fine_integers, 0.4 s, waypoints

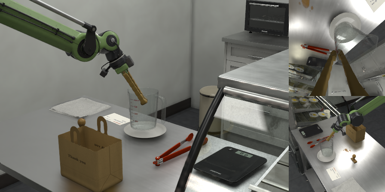R 354 883 1065, 39 33 -86, -66 75 -1, 2. Camera 1498 -348 1657, -64 70 -32, 74 68 -1
35356,88335,106479,-9311,24587,2374,214

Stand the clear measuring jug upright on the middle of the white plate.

35365,88618,106479,-9227,24671,2488,46
